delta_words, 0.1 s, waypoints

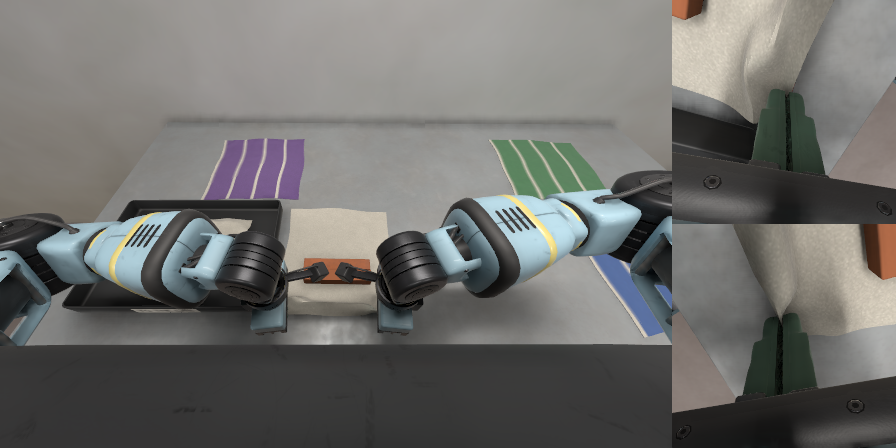R 95 485 125, 0 100 -1, 10 1 100, 2. L -108 485 125, -1 100 -1, 11 -1 -99, 1. Base. Head 0 55. Camera 1311, 0 82 57, 100 0 0

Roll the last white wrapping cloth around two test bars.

R up 21 away 13 tipnear 4 close 2 L up 20 away 14 tipnear 4 close 1 B500500500 E504497
